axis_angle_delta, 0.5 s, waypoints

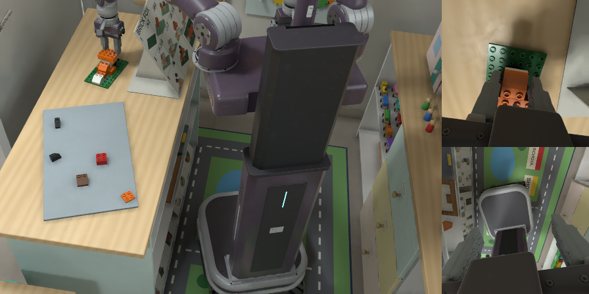R 329 -119 958, 0 0 -100, 0 -100 0, 94. L 483 483 849, -1 0 -100, -52 -85 0, 39. Base. Camera -1070 444 2065, 64 -17 -75, -18 -98 6

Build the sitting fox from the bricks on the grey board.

right position: 0.0 0.0 0.0
left position: -4.6 0.3 3.9; rotation: -0.05 -0.21 0.98 4.1; gripper: 4.5
base: 0.0 0.0 0.0
